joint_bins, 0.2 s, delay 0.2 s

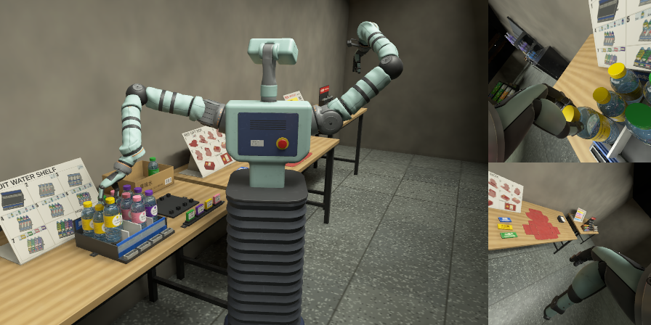R joints 7 130 22 86 152 -94 41, 380 -408 612, 0 0 -100, 100 0 0, 81, tips 13 -10 103, 18 89 104, 3 90 105. L joints 81 108 132 114 -32 -49 -78, -290 557 198, -2 1 -100, 78 -62 -2, 20, tips 13 -21 104, 18 -55 105, 3 -54 105. Torso joints 376. Base. Camera -1565 -8 759, 95 6 -30, 7 -100 0

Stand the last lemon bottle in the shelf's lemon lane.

127 129 128 127 129 128 127 255 128 128 128 128 128 128 128 128 128 147 135 118 124 137 133 113 17 128 128 128 128 128 128 128 128 128 127 128 128 128
